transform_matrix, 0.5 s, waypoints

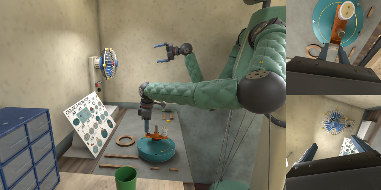R 701 1 1346, 98 11 -17, -10 -42 -90, 110. L 641 459 977, 1 0 -100, -21 98 0, 32. Base. Camera 402 1270 1403, 30 -92 -27, -95 -31 0
right matrix: 0.172 -0.103 0.980 0.701 -0.899 -0.423 0.114 0.001 0.402 -0.901 -0.165 1.346; gripper: 0.110
left matrix: -0.978 -0.210 0.006 0.641 -0.210 0.978 0.000 0.459 -0.005 -0.001 -1.000 0.977; gripper: 0.032
base: 0.000 0.000 0.000

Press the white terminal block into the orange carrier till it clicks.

right matrix: 0.172 -0.103 0.980 0.701 -0.899 -0.422 0.114 0.001 0.402 -0.900 -0.165 1.346
left matrix: -0.971 -0.207 0.118 0.635 -0.211 0.977 -0.016 0.462 -0.112 -0.041 -0.993 0.973; gripper: 0.000
